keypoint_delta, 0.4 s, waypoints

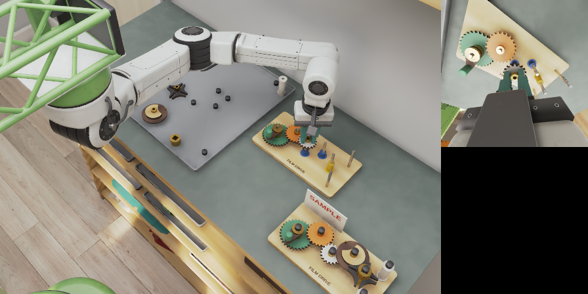R 222 1010 790, 0 100 0, 100 0 -2, 17. Base. Camera 1916, -1 80 60, 100 2 0

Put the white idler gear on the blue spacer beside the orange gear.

R500511500516500499482500499 B500500500
